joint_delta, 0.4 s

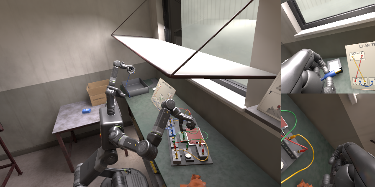R joints 127 63 -79 96 67 -104 22, 510 -429 285, -5 -37 -93, 99 -12 0, 13, tips 17 27 106, 17 67 108, 6 44 74, -9 40 66, -21 39 59. L joints 149 80 -76 63 80 -96 11, 404 643 389, 37 -22 -90, -86 -44 -25, 1, tips 19 -34 106, 19 -56 107, 6 -45 62, -10 -43 56, -22 -42 51. Torso joints 174. Base. Camera 65 -1259 1025, 18 89 -42, 96 -26 -13

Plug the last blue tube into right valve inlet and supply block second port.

R497497501511501497514501t500500500i500500500m500500499l500500500 L491480527565525542330499t501491495i502509495m500500500r500500500l500500500 B500500500
